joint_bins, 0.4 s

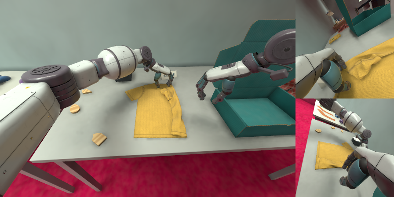R joints -21 99 58 126 102 -54 -9, 589 -300 165, -1 -1 -100, 64 77 -1, 30, tips 21 33 154, 29 83 155, 6 83 155. L joints 116 9 -90 55 117 -53 -51, 892 -175 27, 2 -11 -99, -11 99 -11, 49, tips 22 -23 153, 30 -93 155, 6 -93 155. Torso joints 335. Base. Head -5 42. Camera 247 -7 492, 74 -7 -67, -9 -100 0

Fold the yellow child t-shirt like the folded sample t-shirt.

128 128 128 128 128 128 128 64 128 128 128 128 128 128 128 128 128 127 128 128 127 128 128 128 106 128 128 128 128 128 128 128 128 128 128 128 128 128 128 128
